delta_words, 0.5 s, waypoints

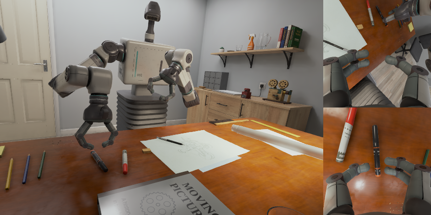R -196 271 520, 6 96 -26, -79 -12 -60, 29, tips 0 -24 129, 12 23 131, -12 23 130. L -18 115 736, -49 77 -41, -86 -50 9, 32, tips 0 25 130, 12 -24 131, -12 -24 131. Camera 1062, 2 22 98, 100 -7 0

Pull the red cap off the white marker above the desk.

R right 11 up 21 away 19 tipnear 17 cw 4 tipright 7 open 1t500500500i500500500m500500500 L right 10 up 2 away 1 tipnear 1 ccw 3 tipright 3 open 1t500500500i500500500m500500500
